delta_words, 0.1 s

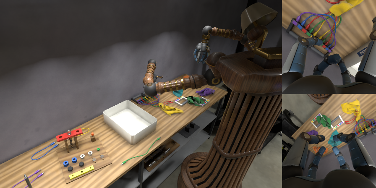R 597 684 1682, 0 100 0, -79 0 62, 44, tips 0 -32 178, 31 0 179, 0 31 178, -32 0 179. L 139 994 1641, 0 100 0, 69 0 -72, 108, tips 0 150 153, 42 0 179, 0 22 119, -42 0 179. Base. Camera 1170, 3 54 84, 100 -5 0

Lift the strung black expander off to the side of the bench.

R right 0 open 1t500500500i500500500m500500500r500500500 L left 2 down 9 away 9 close 2t500500500i500500500m500503494r500500500 B500500500
